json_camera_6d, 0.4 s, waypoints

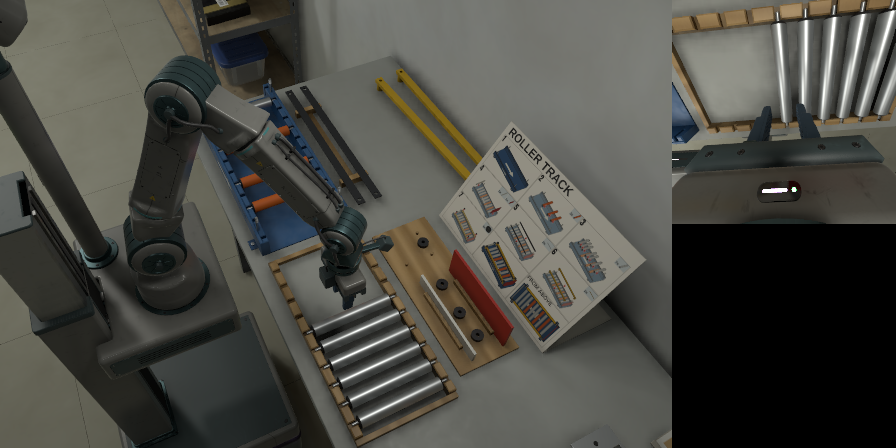R 14 148 1211, 0 61 79, 43 71 -55, 35. Base. Camera 1967, 0 -61 -79
{"arm": {"position": [0.014, 0.148, 1.211], "rotation": [0.903, -0.342, 0.261, 0.430, 0.713, -0.554], "gripper": 0.035}, "base": [0.000, 0.000, 0.000]}

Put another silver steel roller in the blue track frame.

{"arm": {"position": [0.033, 0.183, 1.269], "rotation": [0.903, -0.342, 0.261, 0.430, 0.713, -0.554], "gripper": 0.035}, "base": [0.000, 0.000, 0.000]}
